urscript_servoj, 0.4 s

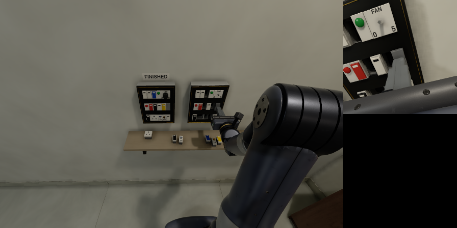R joints 20 25 119 -23 -58 13, 565 -100 1037, 100 0 3, 0 -100 0, 0. Torso joints 423. Base. Camera 26 152 1459, 77 -1 -64, -2 -100 0
servoj([0.3431, 0.4370, 2.0794, -0.4080, -1.0161, 0.2316])
rq_move(255)
set_torso([0.423])
set_base([0.000, 0.000, 0.0000])

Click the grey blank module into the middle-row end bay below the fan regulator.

servoj([0.3365, 0.4479, 2.0647, -0.4013, -1.0110, 0.2292])
